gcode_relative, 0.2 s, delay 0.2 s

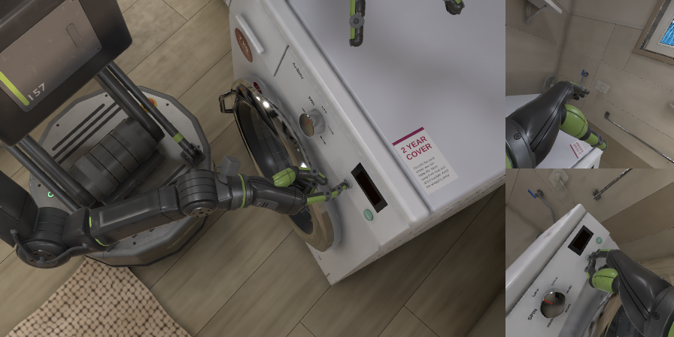R 474 213 739, -1 96 -29, 100 -2 -10, 0, tips 33 78 95, 29 110 121, 5 40 64, -10 38 59, -22 38 55. L 485 302 1106, 81 -42 -41, -55 -78 -30, 96, tips 15 12 123, 21 -106 124, 4 -106 125, -13 -107 122, -28 -104 102. Camera 605 -84 1637, -22 23 -95, 73 68 -1

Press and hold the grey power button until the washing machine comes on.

T1 G91 G1 X0.0 Y1.3 Z-0.5
T2 G91 G1 X-0.6 Y0.1 Z0.3
